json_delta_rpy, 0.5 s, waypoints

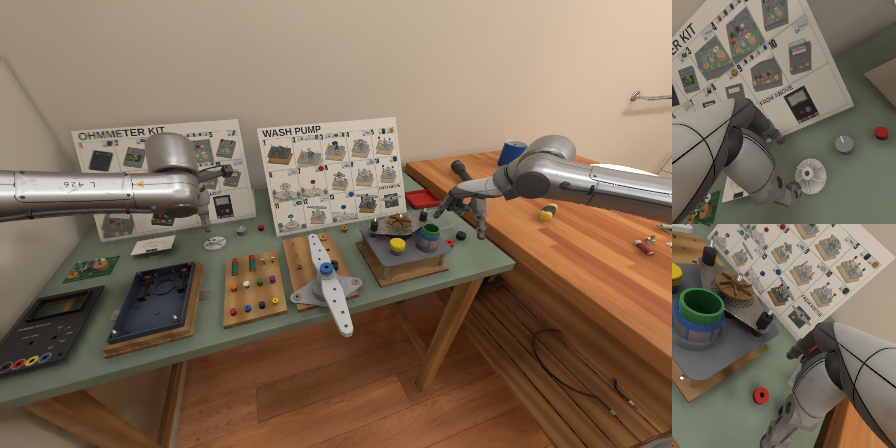R 612 -411 74, 0 0 -100, 88 47 0, 73, tips 9 -10 133, 17 111 135, 7 47 80, -11 43 71. L 726 228 82, 0 0 -100, -93 -38 0, 37, tips 13 -18 133, 16 -94 138, 6 -47 80, -11 -44 71. Base. Camera 142 -16 460, 80 -13 -59, -16 -99 0

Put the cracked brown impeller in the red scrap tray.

{"right": {"position": {"x": 0.3, "y": 0.3, "z": 2.7}, "grip": 0.68, "thumb": {"thumb_x": 1.0, "thumb_y": 3.0, "thumb_z": 1.0}, "index": {"index_x": 0.0, "index_y": -2.0, "index_z": 1.0}, "middle": {"middle_x": -0.5, "middle_y": 0.1, "middle_z": -0.5}, "ring": {"ring_x": 0.0, "ring_y": 0.2, "ring_z": -0.3}}, "left": {"position": {"x": -0.1, "y": 0.0, "z": 0.1}, "grip": 0.67, "thumb": {"thumb_x": -3.3, "thumb_y": 23.3, "thumb_z": 0.2}, "index": {"index_x": 1.0, "index_y": -15.1, "index_z": -3.8}, "middle": {"middle_x": 0.0, "middle_y": 0.1, "middle_z": 0.6}, "ring": {"ring_x": 0.1, "ring_y": 0.4, "ring_z": 0.3}}, "base": {"forward": 0.0, "left": -0.1, "turn_left": 0.0}}
